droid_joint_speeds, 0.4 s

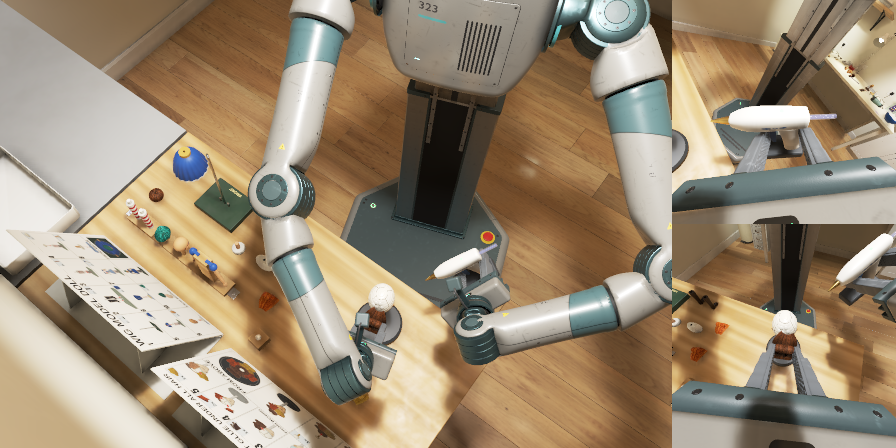R joints 66 2 -83 45 -84 106 -130, 557 -17 161, -64 -1 -76, 6 100 -7, 32. L joints 61 33 -90 92 -63 96 -68, 368 144 193, -82 -14 -55, -50 64 59, 47. Torso joints 869. Base. Camera 978 92 1423, -44 -18 -88, -32 95 -3

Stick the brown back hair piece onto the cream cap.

[-0.05, 0.08, 0.00, 0.23, 0.00, -0.05, 0.02, 0.81, 0.00, 0.00, 0.00, -0.01, 0.00, 0.00, -0.01, 0.64, 0.000, 0.000, 0.000, 0.000]
